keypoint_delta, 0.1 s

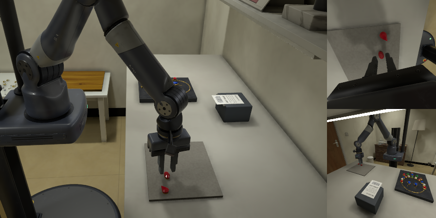R 35 563 603, 0 100 0, -95 0 -31, 25. Base. Camera 1428, 2 51 86, 100 -4 0

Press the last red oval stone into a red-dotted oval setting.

R500501501 B500500500
